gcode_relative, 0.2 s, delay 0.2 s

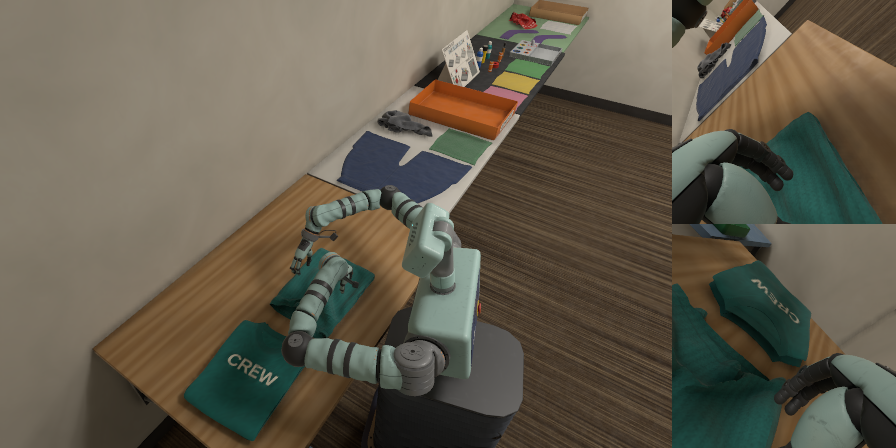R 551 -145 115, 2 6 -100, 35 94 6, 43, tips 12 12 105, 18 67 105, 3 67 106. L 380 -119 115, 1 7 -100, 3 100 7, 43, tips 13 -12 105, 18 -67 105, 4 -67 105. Base. Camera 101 803 1302, 24 -69 -68, -95 -32 0

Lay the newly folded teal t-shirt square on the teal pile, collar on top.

T1 G91 G1 X-6.4 Y-39.2 Z-7.1 A0.6 B-0.3 C0.0 S44.1
T2 G91 G1 X-7.4 Y-35.1 Z-6.9 A0.7 B-0.4 C-1.8 S44.4
T2 M100 (thumb) -0.2 1.1 0.0
